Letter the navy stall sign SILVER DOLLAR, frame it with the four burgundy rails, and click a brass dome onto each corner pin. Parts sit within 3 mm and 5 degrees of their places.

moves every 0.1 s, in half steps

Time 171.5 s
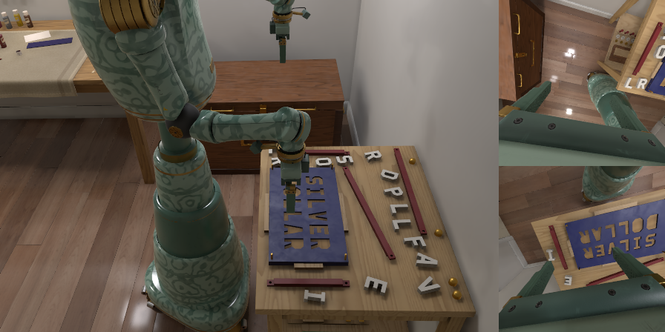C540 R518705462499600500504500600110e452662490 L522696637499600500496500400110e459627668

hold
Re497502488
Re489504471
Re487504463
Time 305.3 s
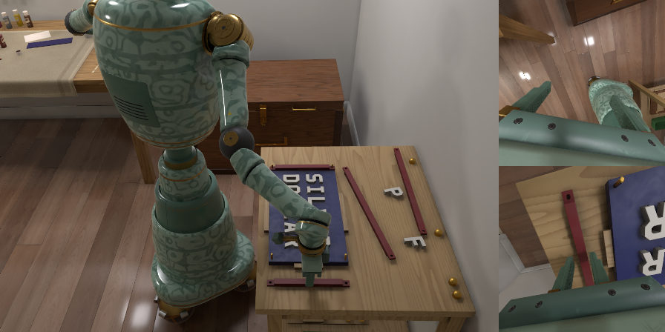C540 R529754432500600500504500600030e485679485 L391746698499600499585500447110e331668667

hold
hold
R500502500
hold
hold
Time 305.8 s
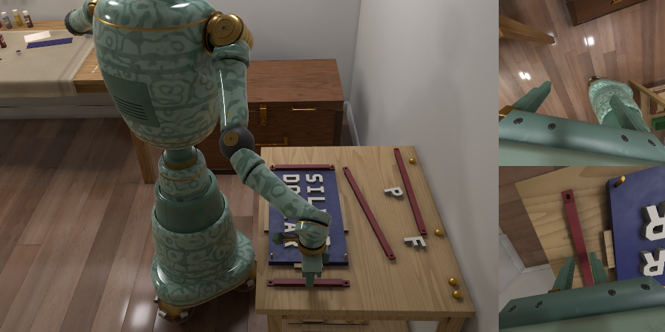C540 R529754432499600500504500600030e485679486 L391746698499600499585500447110e331668667

hold
R500510502
R500522502
R502528502
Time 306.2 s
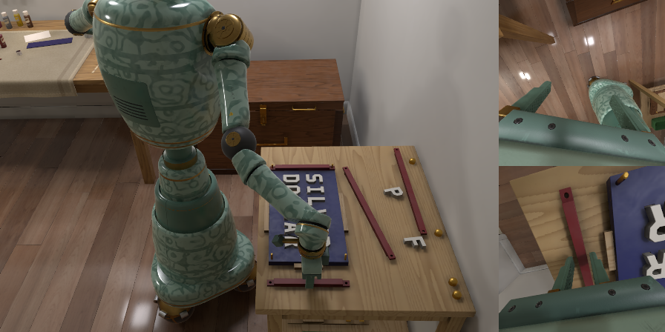C540 R529757432499600500504500600030e486680486 L391746698499600499585500447110e331668667

R500526502
R500514500500500498500
hold
hold
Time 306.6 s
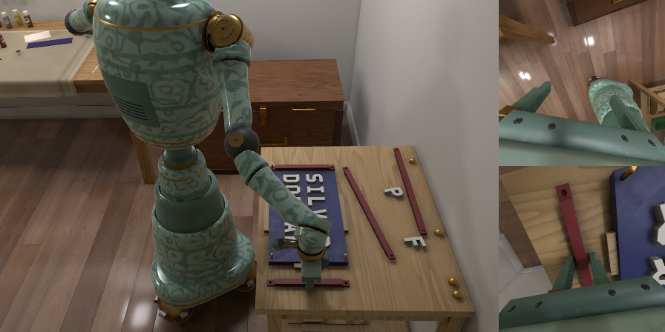C540 R529760432500600500504500600030e488680487 L391746698499600499585500447110e331668667

R500500500500500500470
hold
hold
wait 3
R500480502
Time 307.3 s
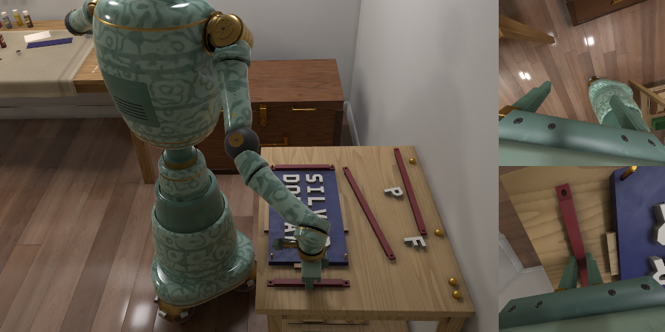C540 R529760432500600500504500600017e488680487 L391746698499600499585500447110e331668667

R501458506
R500448526
R502448548
R503454562
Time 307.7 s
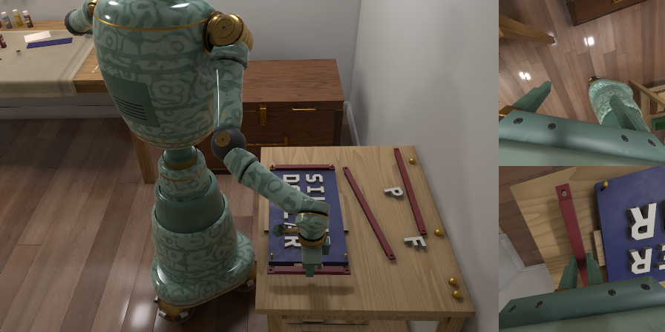C540 R530750438500600499504501600017e478680486 L391746698499600499585500447110e331668667

R504462564502500502500e457506508
R502480552
R503498538
R502508520
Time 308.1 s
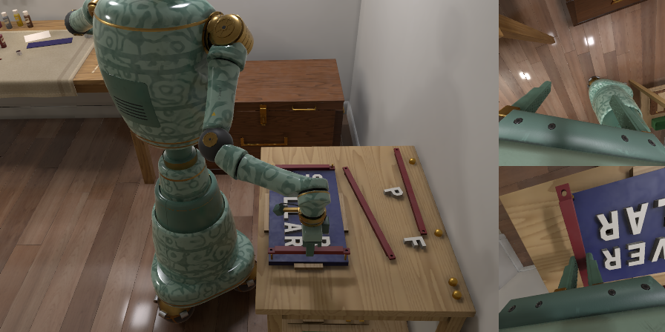C540 R531745449500600499504501600017e471681488 L391746698499600499585500447110e331668667

R501512506
R500512502
R502508500
R500504500
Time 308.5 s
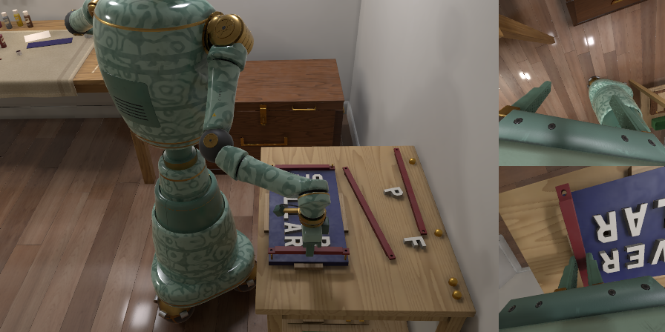C540 R531747450500600500504500600017e471682489 L391746698499600499585500447110e331668667

hold
hold
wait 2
R500504500
R502508500
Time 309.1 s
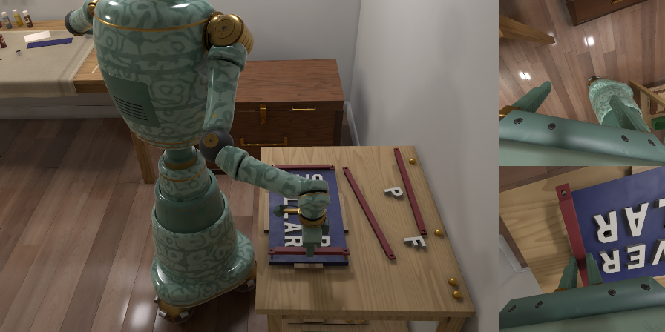C540 R531748450500600500504500600017e471682489 L391746698499600499585500447110e331668667

R502510500
R500510500
R498510500
R500512500
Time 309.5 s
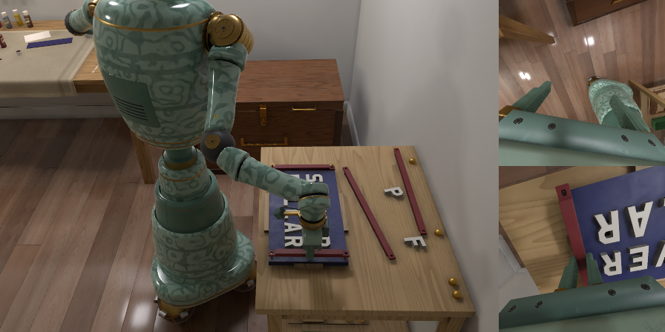C540 R531750450500600500504500600017e472683489 L391746698499600499585500447110e331668667

R500516500
R500518498
R500520498
R500518498
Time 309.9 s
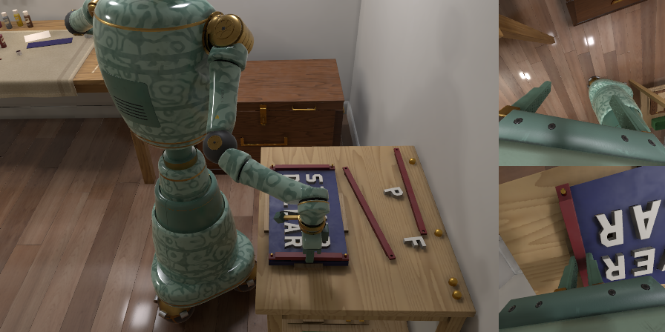C540 R531754450500600500504500600017e473685490 L391746698499600499585500447110e331668667

R500510498
hold
hold
R500502498500500500510
R500502498500500500509
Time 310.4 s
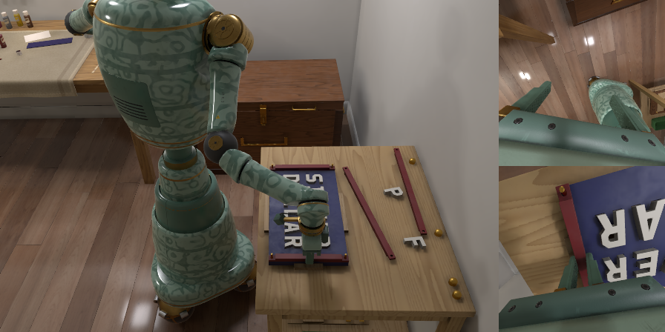C540 R531756449500600500504500600026e474685491 L391746699499600499585500447110e331668667

hold
hold
hold
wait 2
R500478500
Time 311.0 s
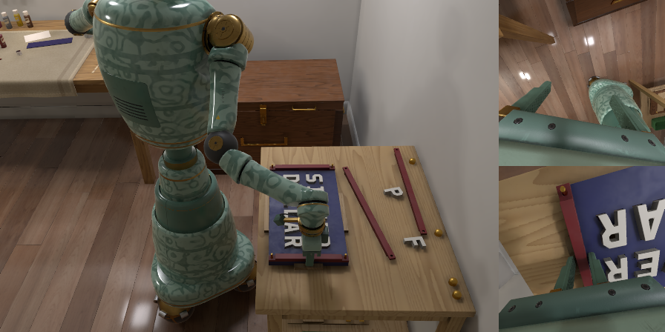C540 R531756449500600500504500600026e474685491 L391746698499600499585500447110e331668667

R500454500
R498436500e483480487
R498432500
R500440500
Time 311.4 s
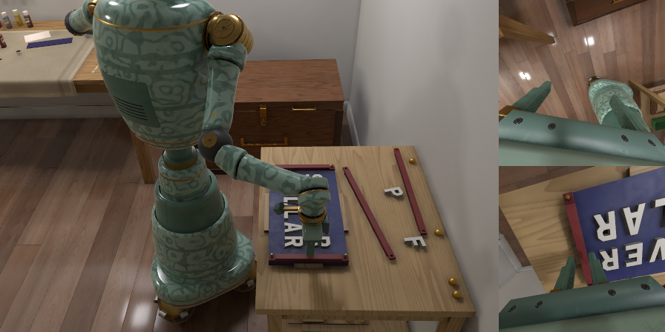C540 R531744449500600499504501600026e470681488 L391746698499600499585500447110e331668667

R500456500e495488492
R500476500
hold
hold
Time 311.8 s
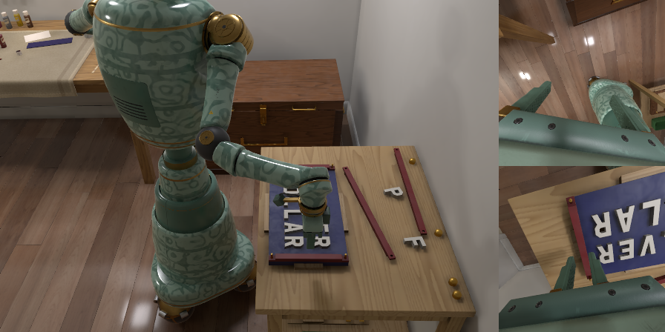C540 R531738449500600500504500600026e469679487 L391746698499600499585500447110e331668667

hold
R506500505500496500500
R527500536502472502500
R558500587506432501500e531518507
R584494641508390501500e547530514
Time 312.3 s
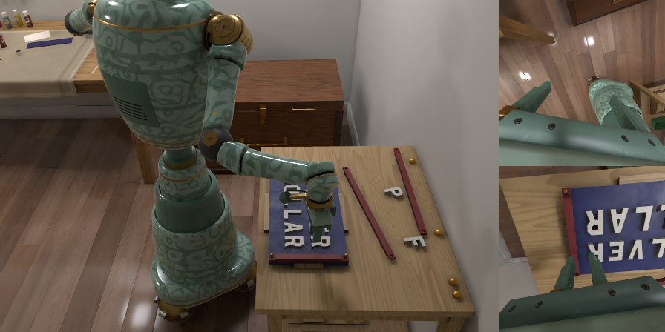C540 R535738455499600501489499599026e472681487 L391746698499600499585500447110e331668667

R594484679506358501500e562530517
R585472695504344498500e568528518
R566462685501348494500e566524520
R543460653499368494500e556518519
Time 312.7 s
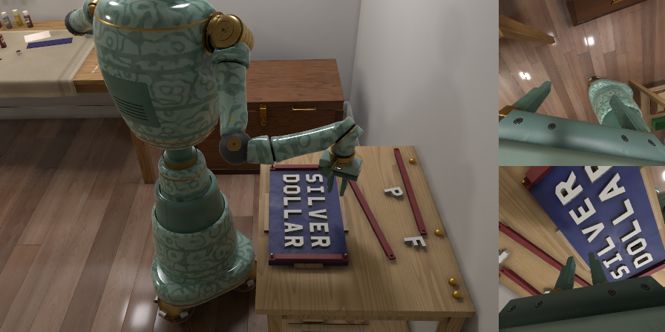C540 R556733497498600501404497528026e486687491 L391746698499600499585500447110e331668667

R523468604499404494500e542512516
R511482553500450496500e521506508
R504494518502484498500
R500498504502496500500
